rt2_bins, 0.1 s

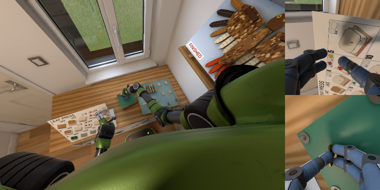R 534 20 872, 12 36 -93, -28 -88 -38, 0, tips 0 -6 144, 12 8 145, -12 7 146. L 366 228 1050, 87 33 -37, -39 0 -92, 18, tips 0 18 146, 12 -17 146, -12 -17 147. Base. Head -20 64. Camera 90 -20 1771, 40 -15 -90, -34 -94 0

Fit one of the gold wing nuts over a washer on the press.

0 128 128 128 128 128 128 255 128 126 129 128 130 128 128 130 128 128 128 128 128 128 128 219 128 128 128 128 128 128 128 128 128 128 128 128 128 128
